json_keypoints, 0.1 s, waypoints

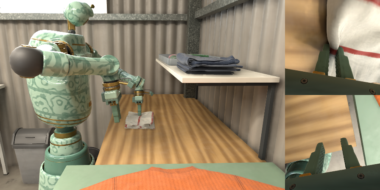R 342 -348 937, 14 -1 -99, -4 -100 0, 32. L 436 190 775, 3 -19 -98, -8 -98 19, 13. Base. Camera 428 -1177 1229, 2 97 -23, 100 -2 0
{"right": {"points": [325.4, -347.5, 1055.5, 343.5, -322.4, 936.7, 341.4, -374.1, 936.7]}, "left": {"points": [432.2, 212.1, 893.1, 434.3, 173.4, 778.3, 436.8, 205.6, 772.2]}, "base": [0.0, 0.0, 0.000]}

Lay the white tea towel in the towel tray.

{"right": {"points": [326.3, -348.6, 1055.2, 344.1, -323.1, 936.4, 342.2, -374.8, 936.3]}, "left": {"points": [433.1, 220.6, 888.6, 434.7, 172.5, 777.9, 436.9, 197.6, 770.2]}, "base": [0.1, -0.2, 0.000]}
